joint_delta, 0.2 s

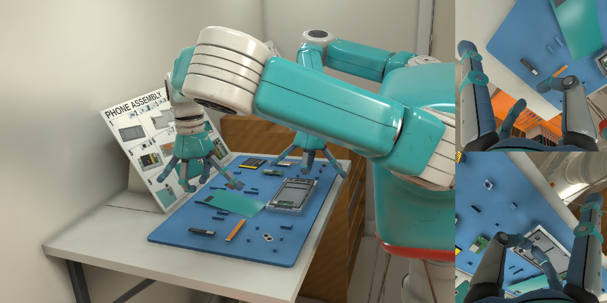R joints 104 43 -86 131 91 -76 19, 317 -87 52, 10 0 -99, 2 100 0, 3, tips 0 -7 112, 93 0 111, 0 9 112, -93 0 111. L joints 116 58 -104 98 -63 75 -37, 481 207 126, -1 0 -100, -2 -100 0, 26, tips 0 20 111, 94 0 110, 0 -20 111, -96 0 109. Torso joints 340. Base. Camera 83 892 480, 40 -85 -33, -91 -39 -9

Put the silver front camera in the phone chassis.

R493478492499482505521497t500502498i500500500m500497498r500500500 L500500500500500500500499t500500500i502500498m500500500r501500500 B500500500
